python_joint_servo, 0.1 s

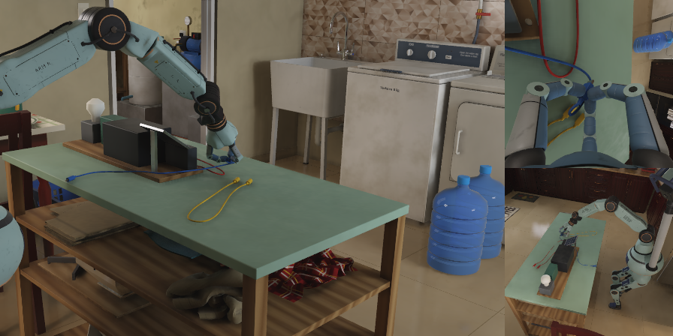R joints 9 47 74 44 24 -9, 721 -53 57, 55 18 -82, 70 -62 34, 6, tips 0 -14 133, 6 3 129, -10 8 132. Torso joints 255. Base. Camera -537 -1358 565, 69 67 -28, 70 -71 3
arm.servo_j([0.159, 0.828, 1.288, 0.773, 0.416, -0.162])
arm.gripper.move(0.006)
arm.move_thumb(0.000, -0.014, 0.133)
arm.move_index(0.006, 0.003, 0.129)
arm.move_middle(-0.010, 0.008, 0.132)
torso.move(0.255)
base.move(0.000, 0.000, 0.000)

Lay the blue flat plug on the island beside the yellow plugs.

arm.servo_j([0.125, 0.926, 1.171, 0.877, 0.345, -0.109])
arm.gripper.move(0.000)
arm.move_thumb(0.000, -0.010, 0.130)
arm.move_middle(-0.006, 0.002, 0.128)
